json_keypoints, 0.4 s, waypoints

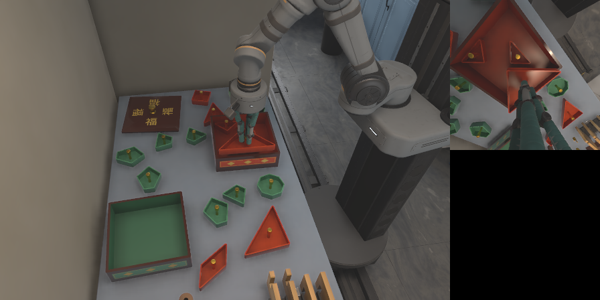R 491 -49 107, -1 1 -100, -98 21 1, 12. Base. Camera 792 654 856, -22 -65 -73, -95 31 0
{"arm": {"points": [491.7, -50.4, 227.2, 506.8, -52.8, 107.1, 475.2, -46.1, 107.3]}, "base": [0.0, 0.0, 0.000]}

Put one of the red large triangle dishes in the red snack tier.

{"arm": {"points": [490.4, -50.1, 190.0, 504.3, -52.4, 69.9, 475.7, -46.7, 70.0]}, "base": [0.2, 0.4, 0.000]}
